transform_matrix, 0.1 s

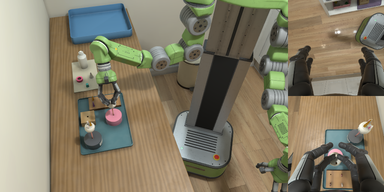R 449 -492 181, 46 28 -84, 51 -86 0, 13, tips 19 -14 147, 18 15 147, -18 8 147, -18 -8 147. L 561 258 41, 3 -5 -100, -94 -34 -1, 126, tips 18 74 147, 18 -74 147, -18 -74 147, -18 74 147. Base. Camera 1130 -122 1106, -62 -19 -76, -29 96 0
right matrix: 0.726 0.511 0.460 0.449 0.429 -0.859 0.278 -0.492 0.537 -0.004 -0.843 0.181; gripper: 0.013; thumb: 0.019 -0.014 0.147; index: 0.018 0.015 0.147; middle: -0.018 0.008 0.147; ring: -0.018 -0.008 0.147
left matrix: 0.344 -0.939 0.028 0.561 -0.938 -0.345 -0.045 0.258 0.052 -0.010 -0.999 0.041; gripper: 0.126; thumb: 0.018 0.074 0.147; index: 0.018 -0.074 0.147; middle: -0.018 -0.074 0.147; ring: -0.018 0.074 0.147
base: 0.000 0.000 0.000

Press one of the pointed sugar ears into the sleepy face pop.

right matrix: 0.726 0.511 0.460 0.449 0.429 -0.859 0.278 -0.492 0.537 -0.005 -0.843 0.178; thumb: 0.019 -0.015 0.147; index: 0.018 0.014 0.147; middle: -0.018 -0.006 0.141; ring: -0.018 0.007 0.141
left matrix: 0.344 -0.939 0.029 0.561 -0.938 -0.345 -0.046 0.258 0.053 -0.011 -0.999 0.041
